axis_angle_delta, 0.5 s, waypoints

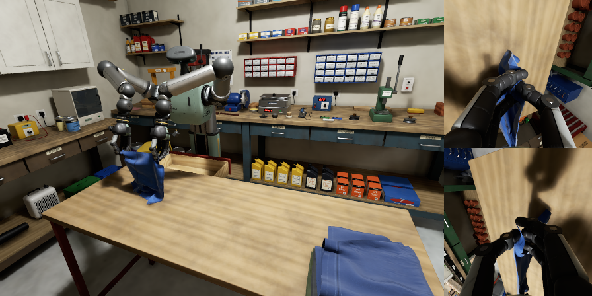R 596 -92 1038, 42 0 -91, -91 -1 -42, 0, tips 0 -4 142, 23 5 144, 0 14 147, -23 6 145. L 595 151 1041, 42 -1 -91, 91 -1 42, 0, tips 0 4 145, 23 7 143, 0 -12 150, -23 5 143. Base. Camera 1350 852 1463, -84 -40 -37, -41 91 -5

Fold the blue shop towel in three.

right position: -4.4 -0.1 -4.9; rotation: 0.19 0.98 -0.03 0.9; gripper: 0.0; thumb: 0.0 0.9 -0.4; index: 0.0 -0.2 -0.1; middle: 0.0 -1.0 -0.4; ring: 0.0 -0.2 -0.1
left position: -4.4 0.1 -5.0; rotation: -0.31 0.95 -0.06 0.6; thumb: 0.0 -1.4 -0.7; index: 0.0 0.0 0.1; middle: 0.0 1.8 -0.7; ring: 0.0 0.0 0.0
base: 0.0 0.0 0.0
